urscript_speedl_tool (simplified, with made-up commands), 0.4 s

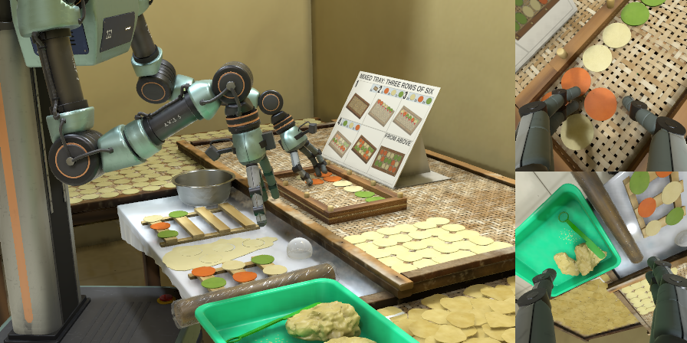R -5 424 1286, 20 98 -2, 11 0 99, 126, tips 0 -75 146, 12 74 147, -12 74 147. L 132 562 1946, 48 86 -15, -48 11 -87, 61, tips 0 39 145, 12 -37 147, -12 -40 147. Base. Camera 653, -1 27 96, 100 5 0

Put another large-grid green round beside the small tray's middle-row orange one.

right: speedl(in_tool([0.000, 0.000, 0.000, 0.00, 0.00, 0.00]), a=5)
right: rq_move(0)
right: set_thumb([0.000, 0.000, 0.000])
right: set_index([0.000, 0.000, 0.000])
right: set_middle([0.000, 0.000, 0.000])
left: speedl(in_tool([0.009, 0.004, -0.034, -0.01, 0.00, 0.02]), a=5)
left: rq_move(129)
left: set_thumb([0.000, 0.000, 0.000])
left: set_index([0.000, 0.000, 0.000])
left: set_middle([0.000, 0.000, 0.000])
set_base([0.000, 0.000, 0.000])
